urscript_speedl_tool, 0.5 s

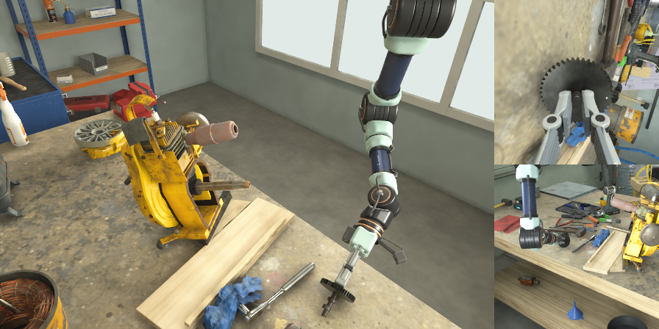R 228 729 577, -55 49 -68, -17 -86 -49, 12. Camera 781, 0 56 83, 100 0 0

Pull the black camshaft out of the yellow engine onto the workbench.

speedl(in_tool([0.001, -0.001, 0.003, 0.00, 0.00, -0.01]), a=5)
rq_move(165)
